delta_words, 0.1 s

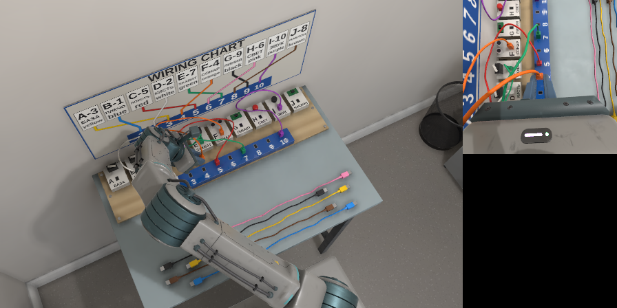R -86 1231 577, 47 85 22, 48 -4 -88, 14. Base. Camera 1358, 1 90 43, 100 -1 0

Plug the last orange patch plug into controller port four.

R right 1 down 37 tipaway 4 cw 1 tipright 4 close 14 B500500500
